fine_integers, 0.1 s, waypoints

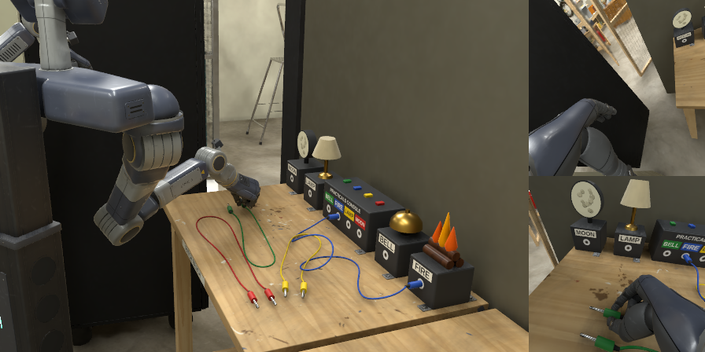R 571 -123 31, 36 35 -86, 65 -76 -3, 1, tips 15 35 124, 16 59 126, 7 44 68, -10 40 61, -21 39 55. L 390 338 344, 0 0 -100, -100 0 0, 96, tips 15 12 123, 21 -106 124, 4 -106 125, -13 -107 122, -28 -104 102. Base. Camera -779 -976 676, 82 47 -33, 51 -86 2
57146,-12345,3052,-26721,-9784,-7006,120,1522,3507,12414,1644,5895,12582,651,4359,6819,-959,3985,6062,-2087,3923,5478,38992,33774,34357,22188,-22188,-15,9600,1508,1204,12307,2107,-10566,12423,401,-10620,12530,-1250,-10690,12154,-2810,-10437,10222,0,0,0

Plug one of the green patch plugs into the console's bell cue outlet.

57005,-13066,5903,-27461,-8323,-7212,0,1622,4207,12214,1744,5095,12282,648,4355,6691,-959,4085,5762,-2087,4023,5278,38930,33776,34373,22202,-22199,-8,9600,1508,1204,12307,2107,-10566,12423,401,-10620,12530,-1250,-10690,12154,-2810,-10437,10222,-20,8,1
